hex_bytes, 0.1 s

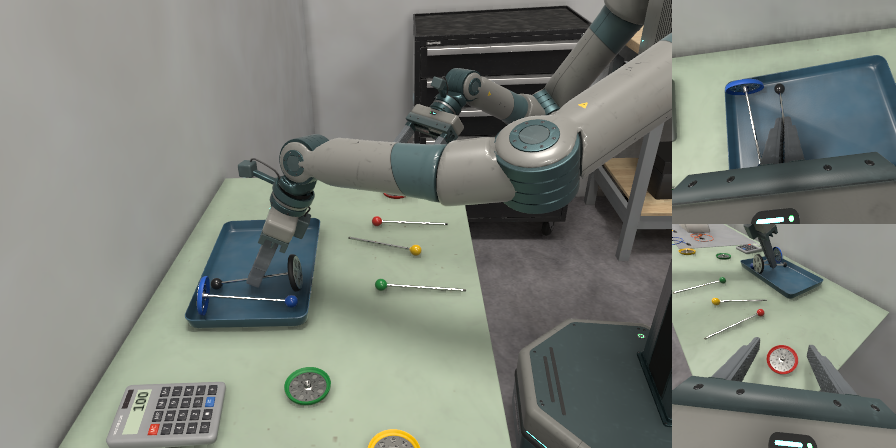R 108 552 1129, -64 58 -51, -63 0 78, 88. L -187 577 783, -46 89 4, 8 0 100, 4. Camera 609, -4 52 85, 100 7 0

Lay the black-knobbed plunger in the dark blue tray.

800800800800800800507801805803800800800FF3
